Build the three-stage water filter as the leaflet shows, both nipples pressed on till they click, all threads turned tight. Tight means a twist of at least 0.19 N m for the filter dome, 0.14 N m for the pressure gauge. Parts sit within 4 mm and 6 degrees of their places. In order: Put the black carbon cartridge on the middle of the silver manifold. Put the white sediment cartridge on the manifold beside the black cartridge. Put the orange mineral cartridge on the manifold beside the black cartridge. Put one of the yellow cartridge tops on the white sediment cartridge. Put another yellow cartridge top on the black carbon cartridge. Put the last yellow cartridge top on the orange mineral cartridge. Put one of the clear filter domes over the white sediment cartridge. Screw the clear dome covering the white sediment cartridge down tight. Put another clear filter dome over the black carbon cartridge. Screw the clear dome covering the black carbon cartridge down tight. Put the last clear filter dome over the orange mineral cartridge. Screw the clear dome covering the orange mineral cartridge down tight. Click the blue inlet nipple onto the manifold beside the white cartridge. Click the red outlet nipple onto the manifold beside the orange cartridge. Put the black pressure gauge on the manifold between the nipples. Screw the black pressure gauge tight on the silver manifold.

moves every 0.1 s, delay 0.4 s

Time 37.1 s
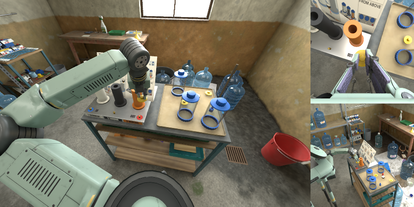C544 R480588357497593536599498513016e416556281

R447488521501494501500
R448488524501494501500
R451488527501494501500
R451488530500494501500
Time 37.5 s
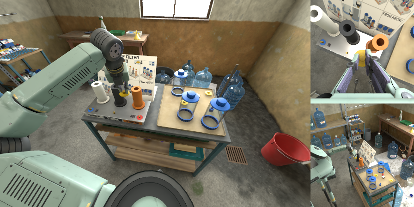C544 R460584362493593536598499520016e412558273

R453489532501494501500
R454491533501494501500
R457499532501493501500
R461507530501493501500
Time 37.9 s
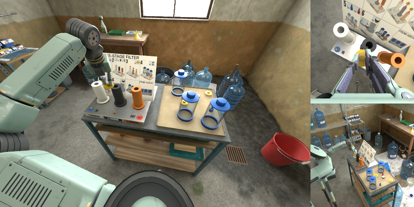C544 R436578373490593535596499529016e413557273

R473516522502495501500
R486519512502497501500
R496514505
hold
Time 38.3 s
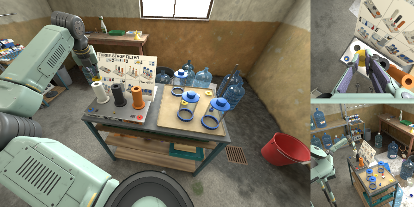C544 R417576386487593534592499538016e416554281

hold
R501500500
R500501500
R500506500499500501500
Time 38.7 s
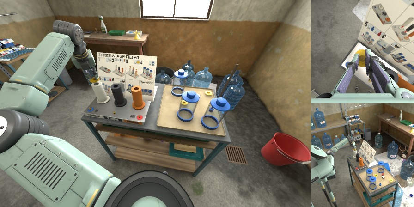C544 R412582390485593535591499542016e417557284

R501512500499500502500
R501515500
R500514500
R500508500
hold
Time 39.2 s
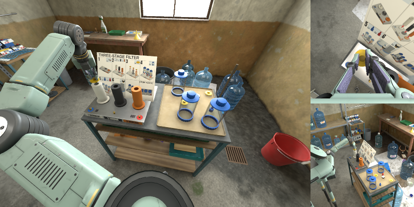C544 R412582390485593535591499542016e417557284

hold
R500498500500500500526
R500497500
hold
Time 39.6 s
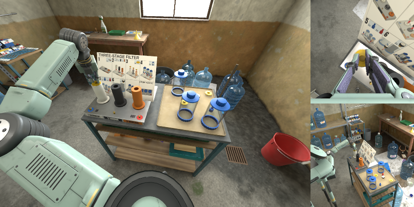C544 R412588390483593534591501542016e416560284

hold
hold
hold
hold
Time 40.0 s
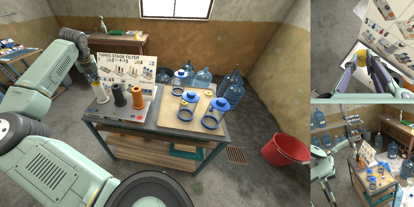C544 R412587390483592534591501542026e416559284

R505487496500501500500e500498498
R512474491500503500500
R526466488499505500500
R539471488498506500500
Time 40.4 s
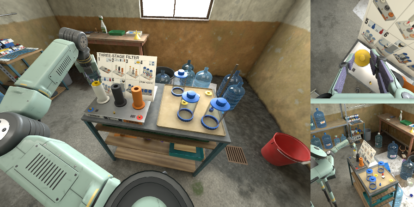C544 R412587390483593534591501542042e416559284

R551481490498507499500
R556493492499508499500
R558503494499508499500
R560508495499508499500
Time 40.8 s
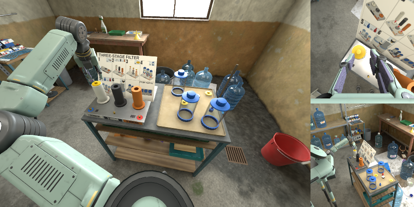C544 R419577387485593534593502537042e417556283

R559510496499508499500
R559511496499507499500
R559511497499507499500e509504519
R559511498500508499500
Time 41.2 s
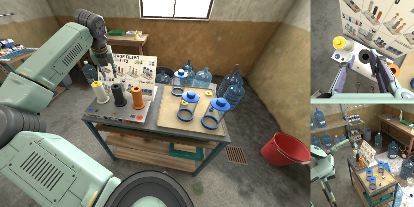C544 R442575383489593534596502527042e418553284

R558511499500508499500
R558511500500507499500
R559511502500507499500
R559511503500508499500
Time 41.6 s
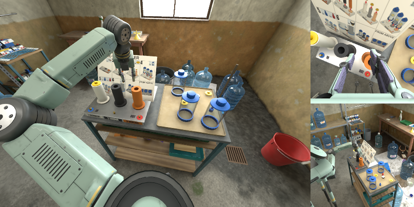C544 R463579382492594534598501518042e421553290

R558511504500508499500
R558510505500507499500
R559511507500508500500e530504531
R559511509500508500500
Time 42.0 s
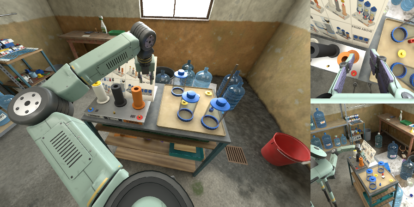C544 R490584382497594535600500507042e428553300

R557512510501508499500
R558511511501507499500
R557511512501507499500
R557510513501507499500
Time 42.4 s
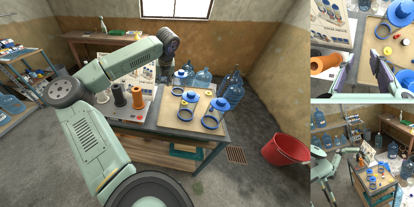C544 R514588384501594535600500496042e439553312

R557510515501508499500
R556510516501508499500
R555511517502507499500
R555511518502507499500
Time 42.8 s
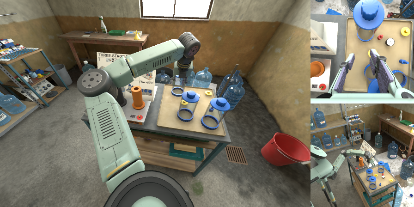C544 R535592388505593535599500487042e454554323

R556511518502507499500
R556512519502508499500
R554514519502508500500
R551517520502507500500
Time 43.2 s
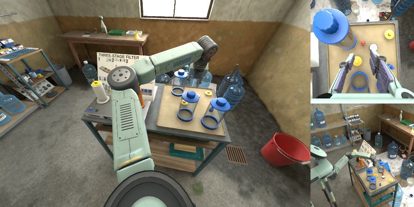C544 R561597395510593535597499475042e473556332

R547524520502507499500
R541530520503507499500
R527529516503506499500
R515524511
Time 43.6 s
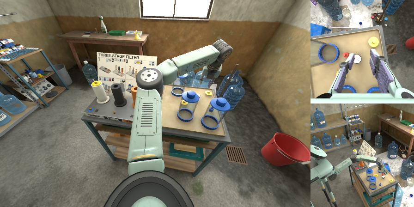C544 R583602402514593535594500465042e495559336

R505514507
hold
hold
R498500501500501500500
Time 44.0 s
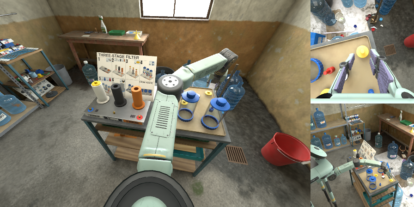C544 R598613409517592536590500457042e513566335

R499500501
hold
R501502500
R502512503
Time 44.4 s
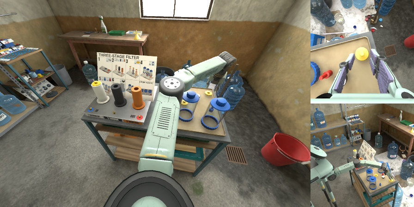C544 R599616410518591537590500457042e515568335

R503523507500499500500
R503527508
R503522507
R502512504
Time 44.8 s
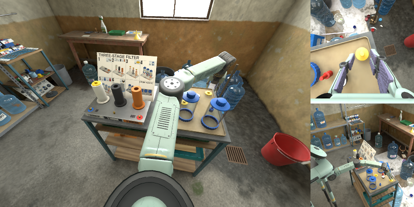C544 R599616411518591536590500456042e515568335

hold
hold
R500499500501500500471
hold
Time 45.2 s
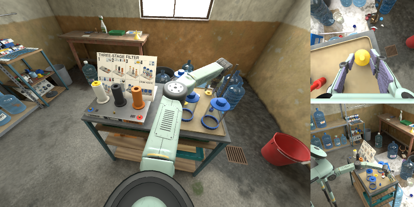C544 R600626414518591536590500457042e518573335

hold
hold
hold
hold
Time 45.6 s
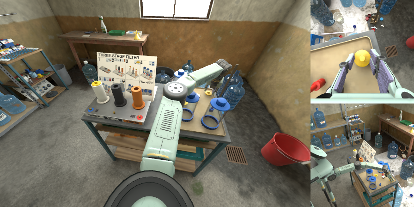C544 R600626414518591537590500457042e519573335

hold
hold
R500500500500500500495
hold
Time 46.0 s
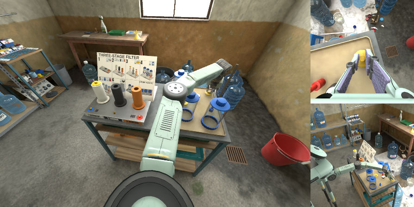C544 R600626414518591537590500457017e518573335

hold
hold
hold
R494488497500499500500
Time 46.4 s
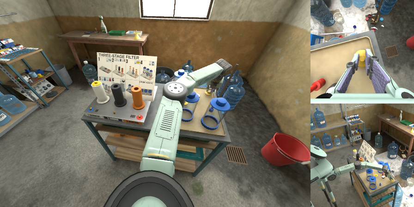C544 R600626414518591537590500457016e518573335

R487476494500498500500
R473468489499497500500
R463470484498495500500
R454473481498494500500e448486503
R452477480499494500500
R451480480499493500500
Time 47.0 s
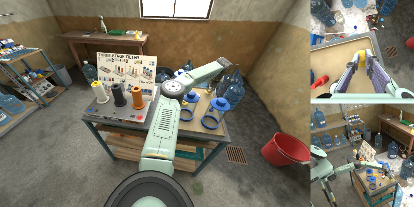C544 R598622413517591538591500458016e515571336

R450481479498493501500
R451482479498493501500
R450482480498493501500
R449482481499493500500
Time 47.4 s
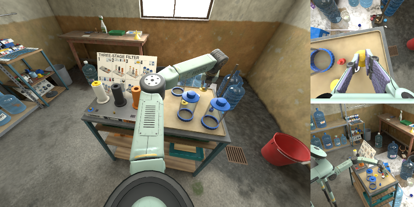C544 R581611405515591538594500465016e495564337

R449482482498493500500
R448482484499493500500
R449482485499494501500
R448482487499494501500e462494478
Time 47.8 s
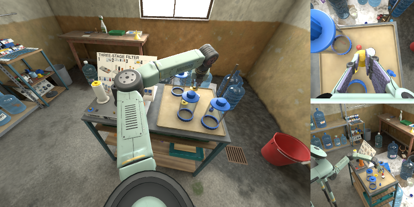C544 R561603397511592539597500474016e475559333

R448481488499493500500e465494477
R446481489499493500500e465495475
R446481490499493501500e468494474
R445481492499493501500
